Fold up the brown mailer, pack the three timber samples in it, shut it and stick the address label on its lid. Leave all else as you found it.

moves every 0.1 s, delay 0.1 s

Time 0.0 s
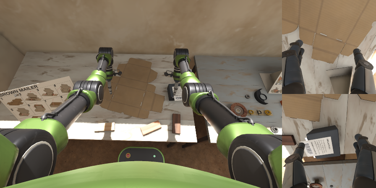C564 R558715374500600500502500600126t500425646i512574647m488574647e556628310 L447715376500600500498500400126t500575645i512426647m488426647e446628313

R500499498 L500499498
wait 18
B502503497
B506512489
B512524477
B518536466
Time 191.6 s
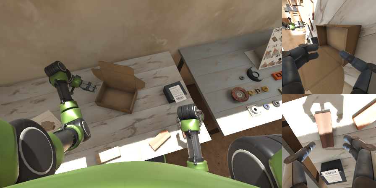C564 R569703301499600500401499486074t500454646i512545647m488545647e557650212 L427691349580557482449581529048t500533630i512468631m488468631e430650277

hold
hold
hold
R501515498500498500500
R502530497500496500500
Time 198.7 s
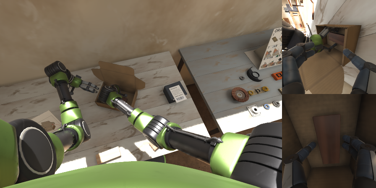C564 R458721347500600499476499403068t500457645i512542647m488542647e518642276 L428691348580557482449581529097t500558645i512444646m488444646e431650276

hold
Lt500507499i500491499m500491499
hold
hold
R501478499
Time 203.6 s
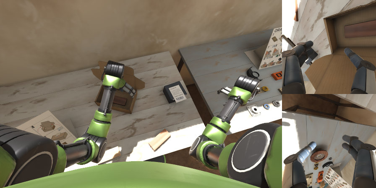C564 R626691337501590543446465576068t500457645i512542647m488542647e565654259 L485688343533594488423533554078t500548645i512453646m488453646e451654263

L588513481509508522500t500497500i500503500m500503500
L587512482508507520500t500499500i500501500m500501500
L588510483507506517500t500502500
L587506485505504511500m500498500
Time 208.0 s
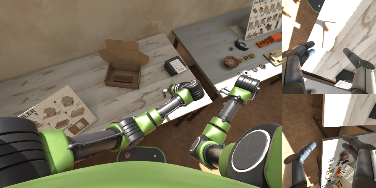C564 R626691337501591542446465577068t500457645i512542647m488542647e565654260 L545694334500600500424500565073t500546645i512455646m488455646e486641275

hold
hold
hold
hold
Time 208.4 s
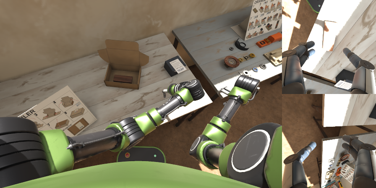C564 R626691337501591542446465577068t500457645i512542647m488542647e565654259 L545694334500600500424500565073t500546645i512455646m488455646e486641274

L499513499
L500525500
L500530501
L500524501
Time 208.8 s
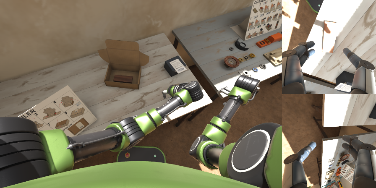C564 R626691337501591542446465577068t500457645i512542647m488542647e565654259 L545700334500600500424500565073t500546645i512455646m488455646e486641275

L499514500
hold
hold
hold
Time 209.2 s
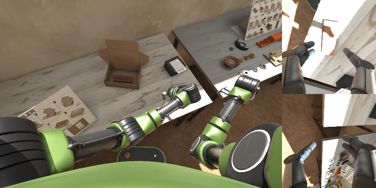C564 R626691337501591542446465577068t500457645i512542647m488542647e565654259 L545703334500600500424500565073t500546645i512455646m488455646e486641275

hold
L499514499500502500500
L499529498500503500500
L498542498500504500500
L498544498t500496500i500504500m500505500
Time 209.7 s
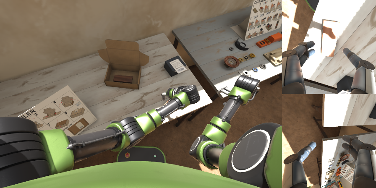C564 R626691337501591542446465577068t500457645i512542647m488542647e565654259 L545711334499600500426500567073t500546645i512455646m488455646e487641275

L498537498t500495500i500505500
L499527499t500495500i500505500m500505500
L499515499t500495500i500505500m500505500
Lt500495500i500505500m500505500
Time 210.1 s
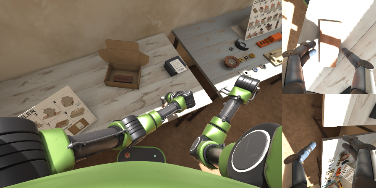C564 R626691337501591542446465577068t500457645i512542647m488542647e565654259 L545721334500600500427500568064t500541645i512460646m488460646e489639277

Lt500495500i500505500m500505500
Lt500495500i500505500m500505500
Lt500495500i500505500m500505500
Lt500495500i500505500m500505500
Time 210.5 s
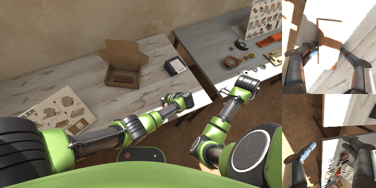C564 R626691337501591542446465577068t500457645i512542647m488542647e565654259 L545722334500600500427500568052t500535646i512466647m488466647e489639277

Lt500499500i500501500m500501500
Lt500490498i500507499m500507499
Lt500480495i500514497m500514497
L499498499t500474491i500520495m500520495
L499490499t500476492
L499478499t500476493i500522495m500522495
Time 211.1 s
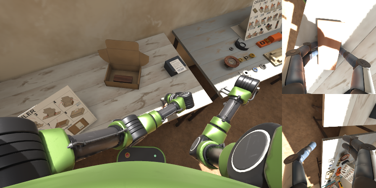C564 R626691337501591542446465577068t500457645i512542647m488542647e565654259 L544722334500600500426500568049t500532644i512466646m488466646e489639276

L500459499
L499448499
L499456499
L499475499
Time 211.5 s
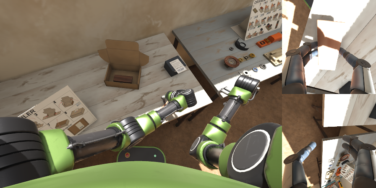C564 R626691337501591542446465577068t500457645i512542647m488542647e565654259 L545709334500600500427500568049t500532644i512466646m488466646e485642274

hold
hold
hold
hold
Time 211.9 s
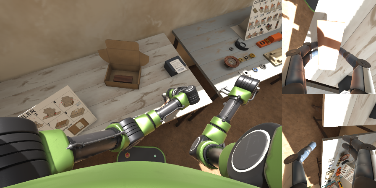C564 R626691337501591542446465577068t500457645i512542647m488542647e565654259 L545706334500600500427500568049t500532645i512466646m488466646e485641274

L477493515495506498500
L455487530491512496500
L436483544489517494500
L431483547490519494500
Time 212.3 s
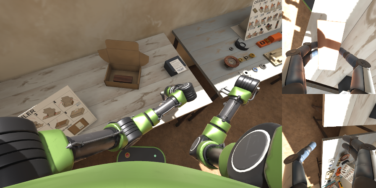C564 R625691337501591543446465576068t500457645i512542647m488542647e564654260 L536704340502600494432506573049t500532645i512466646m488466646e478644277

L431484548492520494500
L431485547495520495500
L432486548498519495500
L431488547501519496500
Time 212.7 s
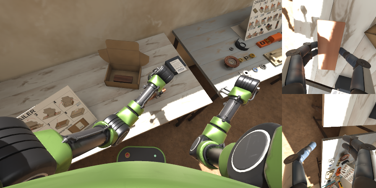C564 R626691337501591542446465577068t500457645i512542647m488542647e565654259 L512698357507598483453518587049t500532645i512466646m488466646e467647280

L431490548503519497500
L431492548505519498500
L432495549508518500500
L432498549510517501500
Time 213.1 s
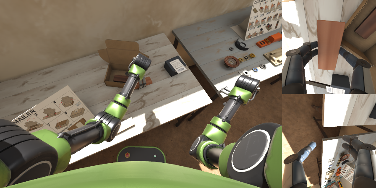C564 R626691337501591542446465577068t500457645i512542647m488542647e565654259 L490695373506599485474516595049t500532645i512466646m488466646e459647285

L433501548512516503500
L436505545513514504500
L454519532510509504500
L475534517
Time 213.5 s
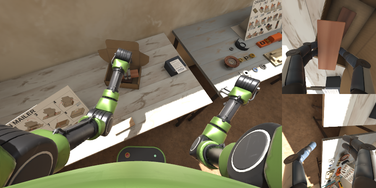C564 R626691337501591542446465577068t500457645i512542647m488542647e565654259 L471696388502600496488504599049t500532645i512466646m488466646e453646288

L492546504503502501500
L499549499
L500542498
L500531499
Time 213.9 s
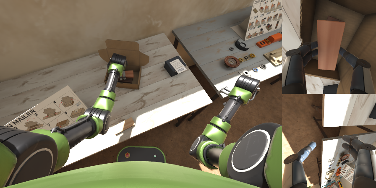C564 R626691337501591542446465577068t500457645i512542647m488542647e565654259 L467713390500600499491501600049t500532645i512466646m488466646e452646289

L500517499
L500508499t500482496i500517497m500517497
Lt500494499i500506499m500506499
Lt500501500i500499500m500499500
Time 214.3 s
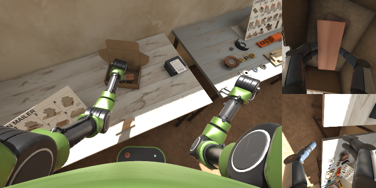C564 R626691337501591542446465577068t500457645i512542647m488542647e565654259 L467717390500600500491500600050t500533645i512466647m488466647e452645289

Lt500502500i500498500m500498500
Lt500502500i500497500m500497500
Lt500503500i500496500m500496500
Lt500509500i500493500m500493500
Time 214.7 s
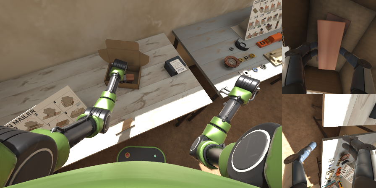C564 R626691337501591542446465577068t500457645i512542647m488542647e565654259 L467717391500600500491500600055t500536645i512463647m488463647e452645289

hold
Lt500506500i500496500m500496500
hold
hold
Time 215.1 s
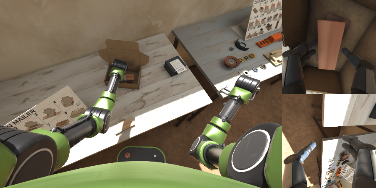C564 R626691337501591542446465577068t500457645i512542647m488542647e565654259 L467717390500600500491500600069t500544646i512458647m488458647e452645289

Lt500500501
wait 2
L499482499
L499464499
L499449499
L499447494500499500500t500502500i500497500m500497500
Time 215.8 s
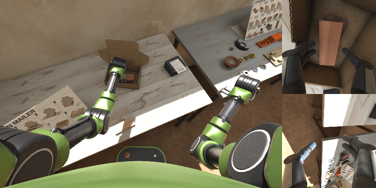C564 R626691337501591542446465577068t500457645i512542647m488542647e565654259 L467709390500600500491500600069t500544646i512458647m488458647e452646288

L501457472498497500500
L502471447496495499500i500498500
L503485426494492499500
L503494417494491499500t500501500
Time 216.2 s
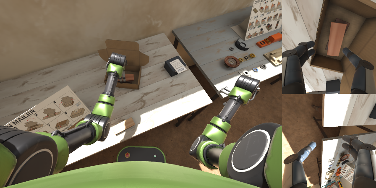C564 R626691337501591542446465577068t500457645i512542647m488542647e565654259 L468697374501600497485503599073t500545646i512455647m488455647e451650277

L503501415495490500500
L503506415496490501500
L503509415498489501500
L503510415499489501500
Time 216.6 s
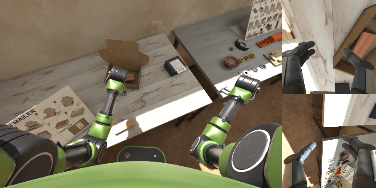C564 R626691337501591542446465577068t500457645i512542647m488542647e565654259 L469698350501600494475506597074t500546646i512455647m488455647e447655255

L503510414500489501500
L503510415501489501500
L504510414503488501500
L504509418504488501500
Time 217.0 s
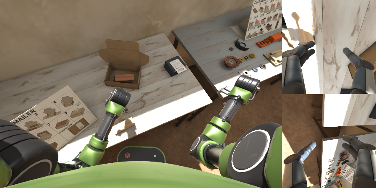C564 R626691337501591542446465577068t500457645i512542647m488542647e565654260 L471702319501600497461503592074t500546646i512455647m488455647e436654233

L503507431504490501500
L501505449503493500500
L500503471
hold
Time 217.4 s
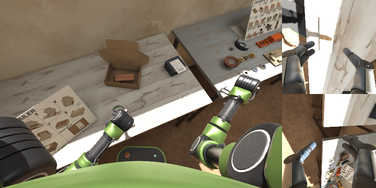C564 R626691337501591542446465577068t500457645i512542647m488542647e566654260 L472703304500600501454500589074t500546646i512455647m488455647e422650223

hold
hold
hold
hold
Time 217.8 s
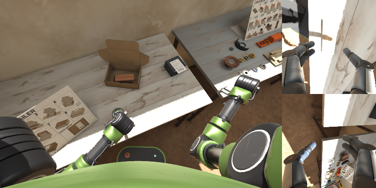C564 R626691337501591542446465577068t500457645i512542647m488542647e565654260 L472703303500600500454500589074t500546646i512455647m488455647e422650223

hold
hold
L500500498
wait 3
L498515497
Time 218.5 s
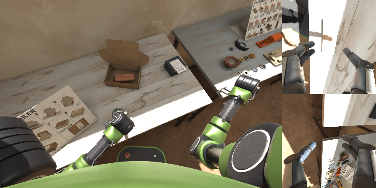C564 R626691337501591542446465577068t500457645i512542647m488542647e566654260 L472703302500600500454500589074t500546646i512455647m488455647e422650223

L496530495500501500500
L496543494500502500500
L496544495t500496500i500504500m500504500
L498537497i500505500m500505500
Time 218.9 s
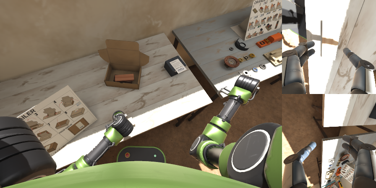C564 R626691337501591542446465577068t500457645i512542647m488542647e566654260 L471717301500600500455500589071t500544646i512457647m488456647e421649222

L499528498t500496500i500505500m500505500
L500516499t500495500i500505500m500505500
Lt500495500i500505500m500505500
Lt500495500i500505500m500505500
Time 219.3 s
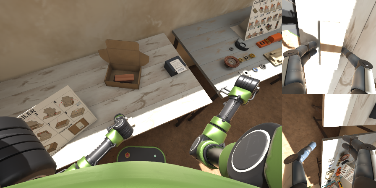C564 R626691337501591542446465577068t500457645i512542647m488542647e566654260 L471722301500600500455500589061t500540646i512462647m488462647e421649223

Lt500501500i500505500m500505500
Li500505500m500505500
Li500505500m500505500
Li500505500m500505500
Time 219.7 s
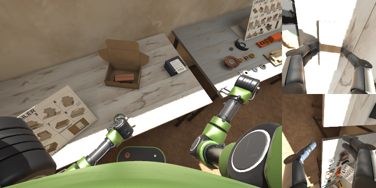C564 R626691337501591542446465577068t500457645i512542647m488542647e566654260 L471722301500600500455500589056t500540646i512467647m488467647e421649223

Li500505500m500505500
Li500505500m500505500
L499498500i500505500m500505500
L499490500i500501500m500501500
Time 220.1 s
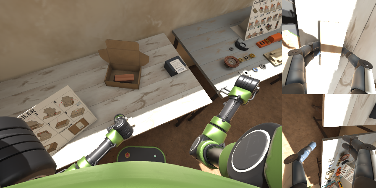C564 R626691337501591542446465577068t500457645i512542647m488542647e566654260 L471722301500600500455500589053t500542646i512471647m488472647e421649223

L499479499t500489498i500506498m500506498
L500460499t500479495i500512496m500512496
L500449499t500472493i500518494m500518494
L500456499t500475494i500519494m500519494
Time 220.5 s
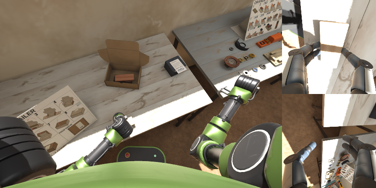C564 R626691337501591542446465577068t500457645i512542647m488542647e566654260 L471710301501600500455500589049t500538645i512471646m488472646e421649221

Lt500475494i500521494m500521494
hold
hold
hold
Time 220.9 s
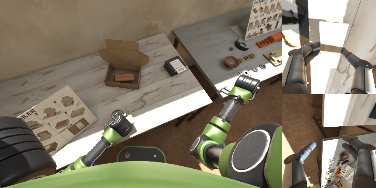C564 R626691337501591542446465577068t500457645i512542647m488542647e566654260 L471706301500600500455500589049t500538645i512472646m488472646e420649221

L498495524
L497491548
L496487570500502500500
L496486576500504500500
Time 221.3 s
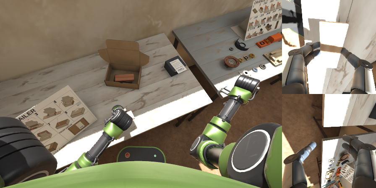C564 R626691337501591543446465577068t500457645i512542647m488542647e566654260 L470704313501600499456501590049t500538645i512472646m488472646e430652226

L496486577501508500500
L495486577501510500500
L495488576501511501500
L496489576501511501500
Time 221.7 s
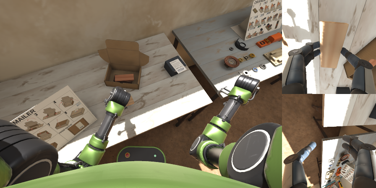C564 R626691337501591542446465577068t500457645i512542647m488542647e565654259 L469699342500600499466501594049t500538645i512472646m488472646e442656243

L497491576501512500500
L497492577501512500500
L497494577501512500500
L497495577501512500500
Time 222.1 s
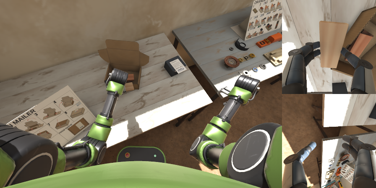C564 R626691337501591542446465577068t500457645i512542647m488542647e565654259 L468697364500600499478501597049t500538645i512472646m488472646e449654265

L497495577501512500500
L497498573501511499500
L498510552
L499525527
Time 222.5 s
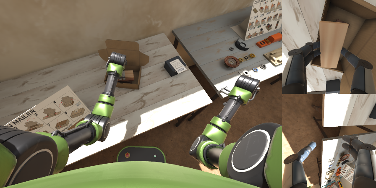C564 R626691337501591542446465577068t500457645i512542647m488542647e565654259 L467697388500600499490501599049t500538645i512472646m488472646e452647286

L500537507
L500540499
L500534497
L500525498501501500500
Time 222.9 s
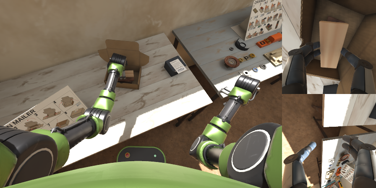C564 R626691337501591543446465577068t500457645i512542647m488542647e565654259 L467710390500600499491501600049t500538645i512472646m488472646e452646289

L500514498
L500507499t500481497i500516496m500516496
Lt500494499i500506499m500506499
Lt500501500i500499500m500499500
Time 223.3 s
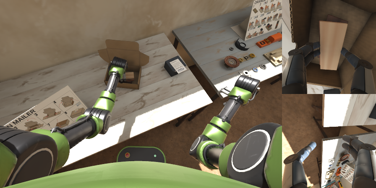C564 R626691337501591542446465577068t500457645i512542647m488542647e565654259 L467713390500600500492501600050t500539645i512472646m488472646e452646289

Lt500502500i500498500m500498500
Lt500502500i500496500m500496500
Lt500503500i500496500m500496500
L499499499t500508500i500488500m500488500
Lt500507500
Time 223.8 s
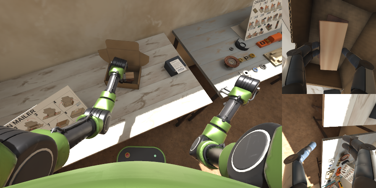C564 R626691337501591542446465577068t500457645i512542647m488542647e565654259 L467713390500600500492500600065t500545645i512463647m488464646e452646288

Lt500502501
Lt500497501
hold
hold
